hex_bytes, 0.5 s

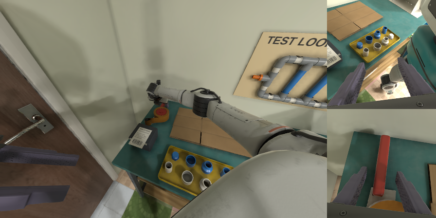R -3 515 659, 20 82 53, 93 0 -36, 62. L -196 241 83, 78 60 18, 43 -31 -85, 69. Base. Head -31 40. Camera 1351, 0 64 76, 100 0 0

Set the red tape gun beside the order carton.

7B17EE88A7F37F580384E80080080080080080075F800800800800800
